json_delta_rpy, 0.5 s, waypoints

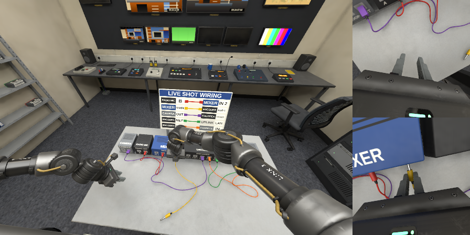R 531 45 63, 16 0 -99, 0 -100 0, 13. L 365 332 131, 28 -25 -93, -64 -76 1, 32. Base. Camera 133 8 800, 74 7 -67, 9 -100 0

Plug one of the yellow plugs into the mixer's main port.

{"right": {"position": {"x": 21.5, "y": -0.3, "z": -0.9}, "rotation": {"roll": -0.1, "pitch": 0.0, "yaw": -0.2}, "grip": 0.00}, "left": {"position": {"x": 0.2, "y": -0.1, "z": -0.1}}, "base": {"forward": -0.1, "left": 0.0, "turn_left": 0.0}}
